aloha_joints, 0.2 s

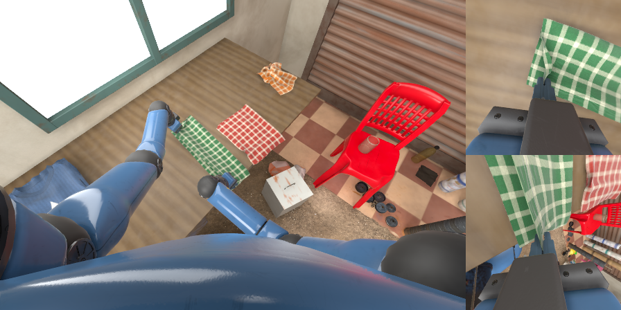R joints -52 6 81 -30 -91 7, 402 14 831, 36 -36 -86, 62 -60 51, 6. L joints 10 37 40 5 -62 -48, 677 308 837, 27 -3 -96, -56 -82 -13, 2. Torso joints 767. Base. Camera 95 3 1674, 47 2 -88, 4 -100 0
[0.181, 0.637, 0.699, 0.086, -1.075, -0.830, 0.03, -0.909, 0.109, 1.417, -0.531, -1.589, 0.117, 0.07, 0.767, 0.000, 0.000, 0.000]

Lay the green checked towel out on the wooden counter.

[0.193, 0.634, 0.690, 0.082, -1.072, -0.886, 0.00, -0.934, 0.119, 1.384, -0.541, -1.583, 0.151, 0.00, 0.767, 0.000, 0.000, 0.000]
